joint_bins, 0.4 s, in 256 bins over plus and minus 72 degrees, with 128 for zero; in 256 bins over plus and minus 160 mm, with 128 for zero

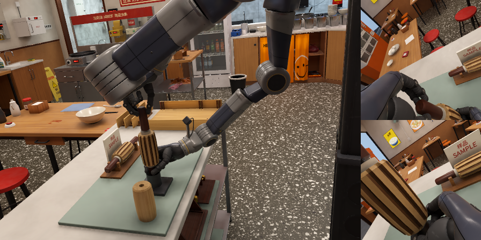R joints 21 14 -49 37 143 -37 -67, 480 16 82, 8 94 -34, 100 -9 0, 3, tips 16 32 124, 18 56 125, 6 44 67, -10 40 59, -21 39 53. L joints 9 59 -87 91 22 -102 100, 478 8 293, 1 0 -100, -91 -42 -1, 18, tips 15 -29 124, 24 -63 125, 6 -62 125, -10 -43 56, -22 -42 50. Torso joints 807. Base. Camera -44 722 581, 45 -82 -36, -89 -44 -12

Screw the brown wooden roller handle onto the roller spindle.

125 129 129 127 130 129 127 0 128 128 128 128 128 128 128 128 125 128 129 127 128 129 127 144 132 118 140 131 152 103 9 128 128 128 128 128 128 128 128 128 128 128 128 128 128 128 128 128 128 128
